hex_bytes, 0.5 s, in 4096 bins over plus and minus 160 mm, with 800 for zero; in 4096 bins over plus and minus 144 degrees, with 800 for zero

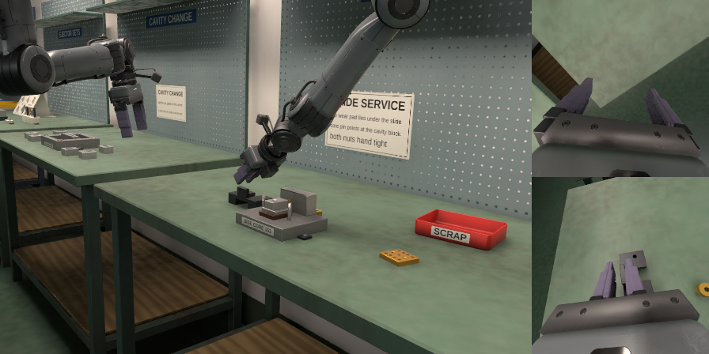R -50 256 1219, -50 62 60, 77 0 64, 21. L -360 157 1358, 15 98 8, -14 10 -99, 94. Base. Camera 336, 0 20 98, 100 -2 0

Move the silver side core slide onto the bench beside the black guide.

61F6FE374800800800688800800800800800800000800800800
